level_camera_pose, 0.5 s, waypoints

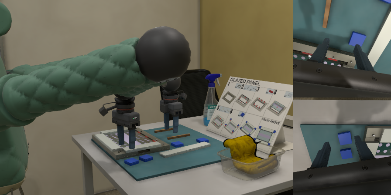R -84 382 1171, 0 100 0, -64 0 77, 56. L 96 398 1418, 0 100 0, 50 0 -87, 56. Camera 476, -1 18 98, 100 3 0
R479596543500600500436500577056 L524600604500600500550500413056

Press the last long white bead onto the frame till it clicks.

L552602587500600500553500415056
